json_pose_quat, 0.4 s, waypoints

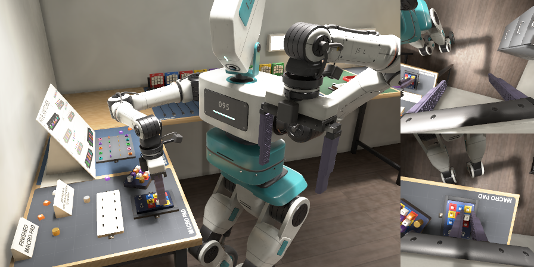R 387 -34 838, -9 4 -99, 41 91 0, 19. L 343 398 1126, 0 0 -100, 0 100 0, 128. Base. Camera 857 723 1492, -58 -69 -43, -76 65 -1
{"right": {"position": [0.387, -0.034, 0.838], "rotation": [0.049, -0.208, -0.977, -0.010], "gripper": 0.019}, "left": {"position": [0.343, 0.398, 1.126], "rotation": [0.000, 0.000, -1.000, 0.000], "gripper": 0.128}, "base": [0.000, 0.000, 0.000]}

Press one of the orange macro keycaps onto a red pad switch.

{"right": {"position": [0.389, -0.035, 0.846], "rotation": [0.049, -0.217, -0.975, -0.010]}}
